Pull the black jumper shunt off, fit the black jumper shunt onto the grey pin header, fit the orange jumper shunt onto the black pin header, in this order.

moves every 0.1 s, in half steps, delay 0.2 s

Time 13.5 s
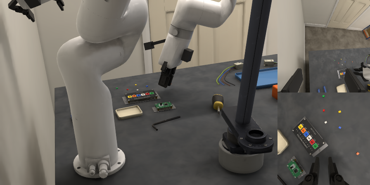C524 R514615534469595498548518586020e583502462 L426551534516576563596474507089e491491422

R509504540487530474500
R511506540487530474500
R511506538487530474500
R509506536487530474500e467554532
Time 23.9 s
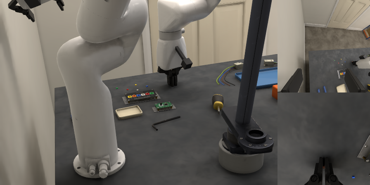C524 R520623551500600501412500453005e582510481 L426551534516576563596474507089e491491422

R500466500
R498464502
R500478500
hold
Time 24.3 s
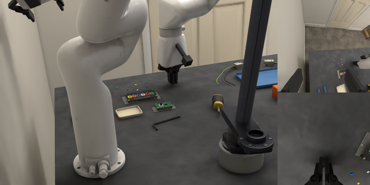C524 R521619550500600500412500453004e583509480 L426551534516576563596474507089e491491422

hold
hold
R500504500
R500510500500500500495
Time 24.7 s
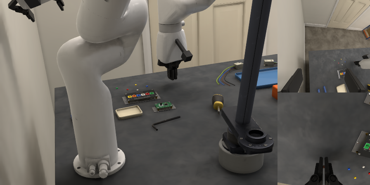C524 R521616550500600500412500453002e584508480 L426551534516576563596474507089e491491422

R500516500
R500512500
hold
hold
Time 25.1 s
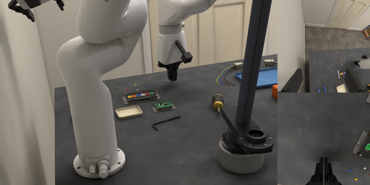C524 R521618550500600500412500453002e584508480 L426551534516576563596474507089e491491422

R500500500
R504502503500500500524
R510502516
R513502524
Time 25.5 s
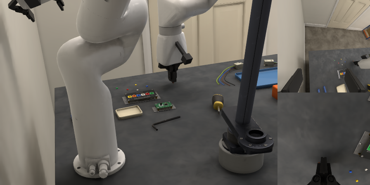C524 R521619550500600500412500453000e584508480 L426551534516576563596474507089e491491422

R509500519
hold
hold
hold
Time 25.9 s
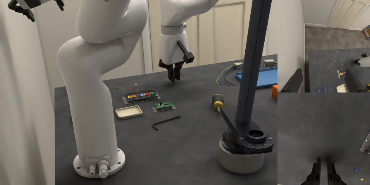C524 R523619554500600500412500453018e584509482 L426551534516576563596474507089e491491422

R504502501500492500488
R505504497500482500500e514496514
R506508497500474500500e519494521
R506510497500472500500e528496530
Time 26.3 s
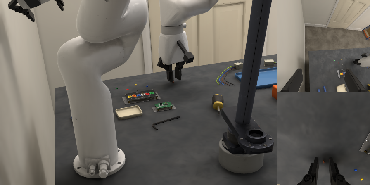C524 R523619554500600500413500451024e584509482 L426551534516576563596474507089e491491422

R503512496500476500500e526498532
R502512498500484500500e522502527
R500512500e513504520
R502512500e508504513
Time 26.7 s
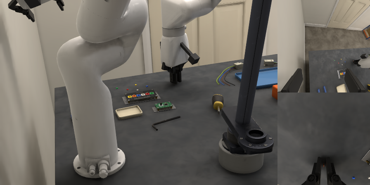C524 R524621553500600500422501437012e589508487 L426551534516576563596474507089e491491422

R502508500
hold
hold
R500504500500500500488
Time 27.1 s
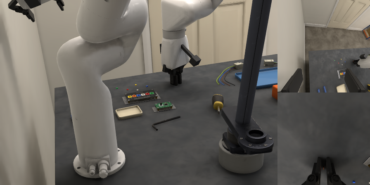C524 R524623553500600500424500434012e591509490 L426551534516576563596474507089e491491422

hold
hold
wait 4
R504504501500500500500
hold
